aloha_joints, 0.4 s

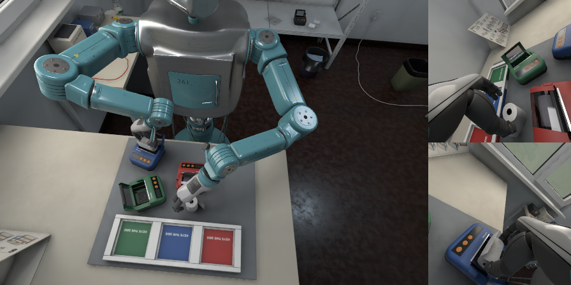R joints 112 23 -113 120 105 -99 -158, 355 -160 93, 3 7 -100, -33 -94 -8, 34, tips 15 12 124, 15 79 125, 6 44 63. L joints 83 27 -77 89 70 -59 10, 564 31 97, 0 0 -100, -62 79 0, 64, tips 15 -7 124, 21 -86 125, 4 -87 126. Torso joints 271. Base. Camera 789 97 830, -52 0 -85, -7 100 4
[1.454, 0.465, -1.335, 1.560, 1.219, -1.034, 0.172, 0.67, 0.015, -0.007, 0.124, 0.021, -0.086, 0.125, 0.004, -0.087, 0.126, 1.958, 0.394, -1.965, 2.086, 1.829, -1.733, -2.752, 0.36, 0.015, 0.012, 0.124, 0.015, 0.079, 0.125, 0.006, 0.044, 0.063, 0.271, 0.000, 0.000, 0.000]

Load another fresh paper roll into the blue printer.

[1.454, 0.465, -1.335, 1.560, 1.219, -1.034, 0.172, 0.67, 0.015, -0.007, 0.125, 0.021, -0.087, 0.126, 0.004, -0.087, 0.126, 1.931, 0.402, -1.981, 2.093, 1.786, -1.709, -2.745, 0.20, 0.016, 0.026, 0.123, 0.016, 0.065, 0.124, 0.006, 0.045, 0.063, 0.271, 0.000, 0.000, 0.000]
